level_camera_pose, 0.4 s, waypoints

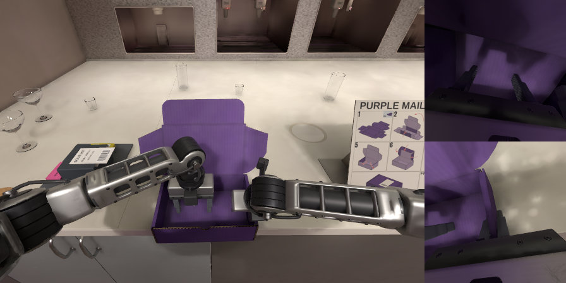R 101 485 328, -2 87 49, 100 1 2, 9. L -52 495 324, 0 100 1, 100 0 2, 76. Base. Head -1 38. Camera 510, 0 62 79, 100 0 0
R525621332498587549600501502009 L487624331500600501600500502076 B500500500 E500500

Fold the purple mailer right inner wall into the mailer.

R525621332498587549600501502000 L487624331500600501600500502062
